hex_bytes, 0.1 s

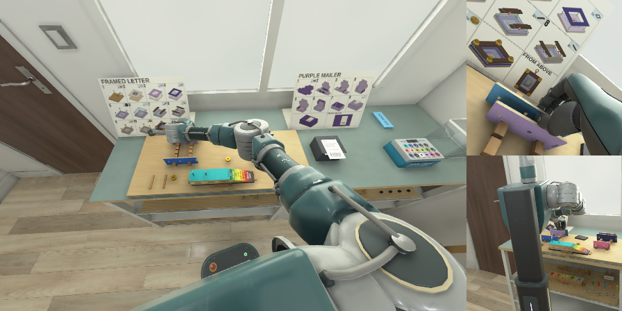R -252 616 549, -4 98 21, -5 -21 98, 0, tips 15 40 124, 21 54 125, 4 54 125, -12 55 122, -28 52 109. Base. Head -18 56. Camera 1466, 0 83 56, 100 0 0

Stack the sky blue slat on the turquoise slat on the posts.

8008067E1800800800FFF800800800800800800800800800800800800800800800800800800800800
